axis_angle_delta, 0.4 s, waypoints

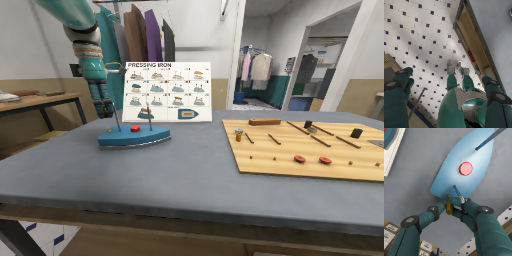R 613 -206 102, -1 1 -100, -97 26 1, 9, tips 0 -14 145, 12 13 146, -12 12 146. L 338 155 308, 0 0 -100, 0 -100 0, 126, tips 0 75 145, 12 -74 147, -12 -74 147. Base. Head -52 23. Camera 165 -73 212, 57 -72 -39, -78 -62 0

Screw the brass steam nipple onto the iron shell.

right position: 0.0 0.0 -0.8; rotation: -0.98 0.19 0.02 0.7; gripper: 0.0; thumb: 0.0 1.0 -0.4; index: 0.0 -0.8 -0.3; middle: 0.0 -0.6 -0.2
base: 0.0 0.0 0.0
head: 0.1 0.0
